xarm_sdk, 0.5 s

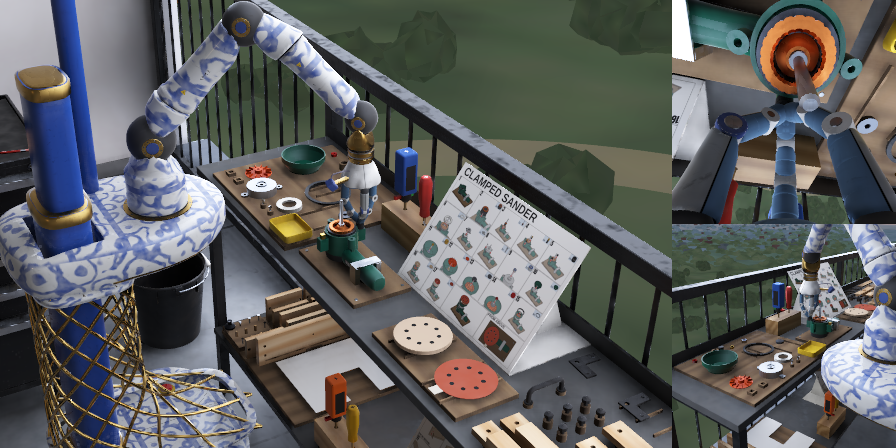R 464 -246 104, 0 -1 -100, 31 95 -1, 0, tips 0 -4 146, 6 3 145, -4 4 146. Base. Camera -597 -2048 1298, 42 76 -50, 88 -48 0
arm.set_servo_cartesian([463.9, -245.9, 104.0, -179.4, 0.4, 162.2])
arm.set_gripper_position(0)
arm.move_thumb(0.0, -4.1, 145.7)
arm.move_index(5.9, 3.2, 145.5)
arm.move_middle(-3.6, 4.3, 145.9)
base.move(0.0, 0.0, 0.0)

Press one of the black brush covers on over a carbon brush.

arm.set_servo_cartesian([461.7, -244.9, 111.2, -179.5, -0.2, 162.2])
arm.set_gripper_position(386)
arm.move_thumb(0.0, 33.9, 109.7)
arm.move_index(-36.1, -20.8, 90.5)
arm.move_middle(39.4, -22.7, 87.9)
base.move(-0.2, 0.2, 0.0)
